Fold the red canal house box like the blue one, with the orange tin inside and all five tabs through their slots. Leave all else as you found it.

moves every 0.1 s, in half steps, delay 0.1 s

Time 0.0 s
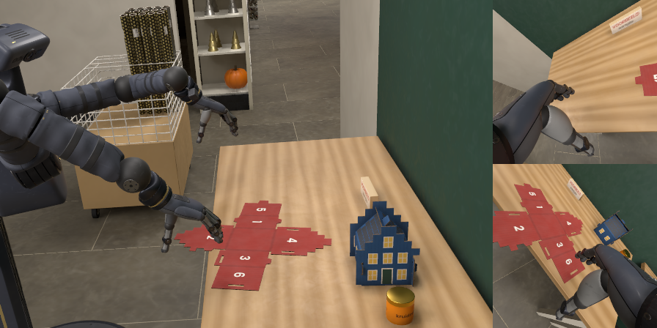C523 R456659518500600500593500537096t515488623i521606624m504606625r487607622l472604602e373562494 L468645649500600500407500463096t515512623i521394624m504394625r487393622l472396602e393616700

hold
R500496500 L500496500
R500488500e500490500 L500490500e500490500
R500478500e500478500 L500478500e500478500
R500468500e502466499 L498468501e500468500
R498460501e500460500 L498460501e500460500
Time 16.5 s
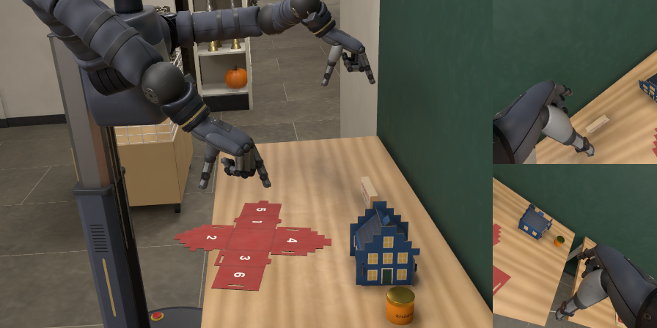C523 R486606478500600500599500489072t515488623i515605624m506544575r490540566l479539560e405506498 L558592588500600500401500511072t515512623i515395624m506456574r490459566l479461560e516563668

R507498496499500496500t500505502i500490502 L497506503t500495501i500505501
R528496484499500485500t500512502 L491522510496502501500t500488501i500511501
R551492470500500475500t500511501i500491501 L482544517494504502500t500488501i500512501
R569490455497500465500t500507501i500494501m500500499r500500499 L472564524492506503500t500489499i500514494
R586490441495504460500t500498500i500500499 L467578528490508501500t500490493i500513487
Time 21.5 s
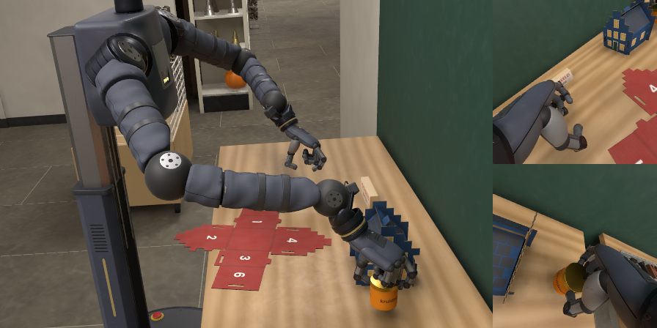C523 R554669481501600500591499460031t515515610i516579610m506544565r490541558l479539553e455605488 L531664611489595471406500534027t516482606i516424607m506456574r490460566l479461560e491603711

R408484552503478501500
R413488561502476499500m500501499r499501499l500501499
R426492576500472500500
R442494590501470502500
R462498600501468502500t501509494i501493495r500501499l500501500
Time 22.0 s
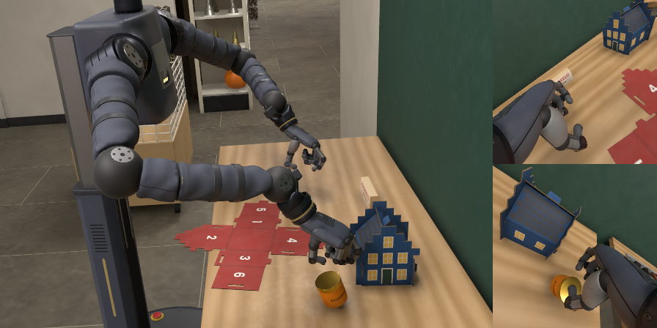C523 R532665497501600499598499481015t516526608i517567608m506545563r490542557l478541551e434596477 L530663611489595471406500534027t516482606i516424607m506456574r490460566l479461560e491603711

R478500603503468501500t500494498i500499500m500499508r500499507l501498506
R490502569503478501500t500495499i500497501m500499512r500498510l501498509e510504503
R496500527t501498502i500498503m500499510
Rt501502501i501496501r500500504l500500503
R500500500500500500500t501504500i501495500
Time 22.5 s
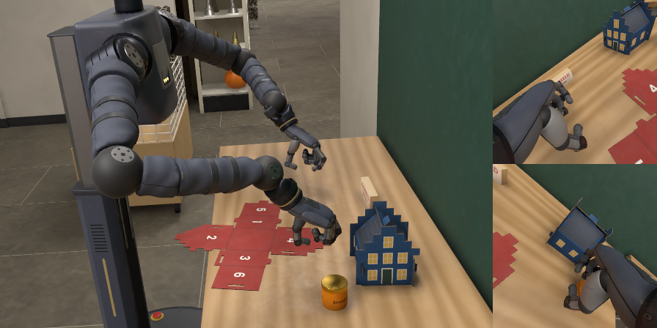C523 R527665514500600500600500499012t517526607i518563608m506543574r490540566l479539560e433596477 L531664611489595471406500534027t516482606i516424607m506456574r490460566l479461560e491603711

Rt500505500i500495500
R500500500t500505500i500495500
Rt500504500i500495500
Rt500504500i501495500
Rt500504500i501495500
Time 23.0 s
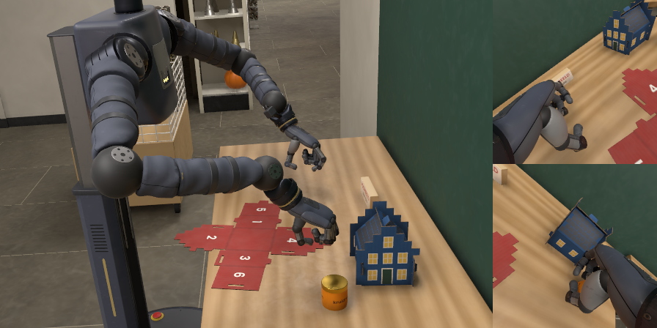C523 R527665514500600500600500499002t517532607i519556608m506543574r490540566l479539559e433596477 L531664611489595471406500534027t516482606i516424607m506456574r490460566l479461560e491603711

Rt500504500
Rt500504500
R501500497t500496500i498511500
R502498489t499487500i497520500
R506498479500498500500t498479502i497525501
